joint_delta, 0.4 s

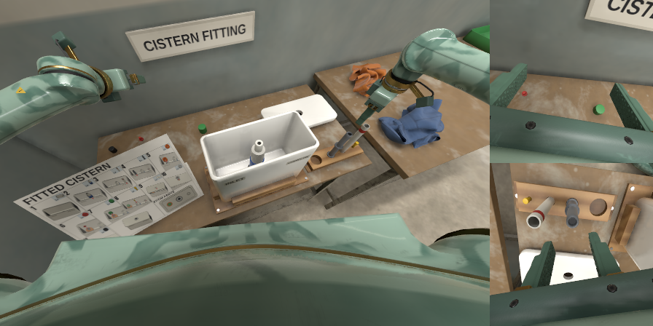R joints 77 66 -80 86 115 -101 15, 474 -446 275, 1 0 -100, -58 81 0, 45. L joints 67 61 -69 112 48 -77 -90, 588 334 369, 81 13 -57, 16 -99 0, 110. Torso joints 406. Base. Camera 108 -5 694, 47 -4 -88, -8 -100 0

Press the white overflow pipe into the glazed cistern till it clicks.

R464486520367480542362500
